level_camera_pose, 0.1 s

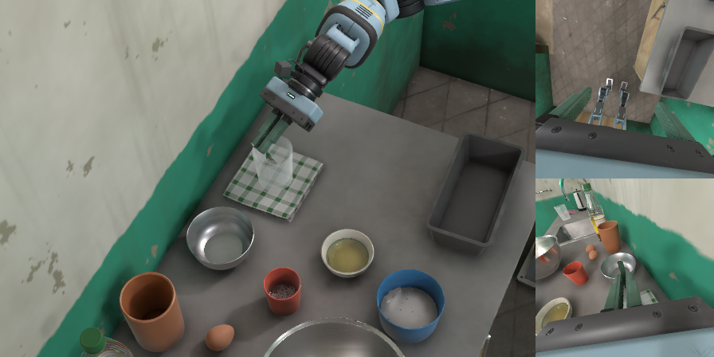R -117 1338 1035, -64 40 -66, -73 -5 68, 7. L 512 1222 944, 0 100 0, -89 0 46, 110. Camera 1501, -6 81 58, 100 8 0
R471834509436540434427495568007 L628805486500600500411500546110

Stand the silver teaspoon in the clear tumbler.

R471841509436540434427495568000
